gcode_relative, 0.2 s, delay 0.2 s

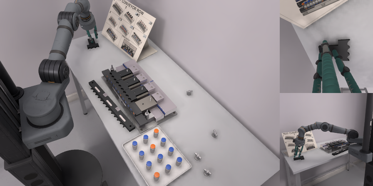R 430 657 857, 14 26 -95, 52 -84 -15, 40. Base. Camera 209 -660 1746, 27 60 -75, 92 -40 1

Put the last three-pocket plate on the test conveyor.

G91 G1 X-9.4 Y-16.0 Z-0.6 A-0.5 B0.2 C0.0 S39.8
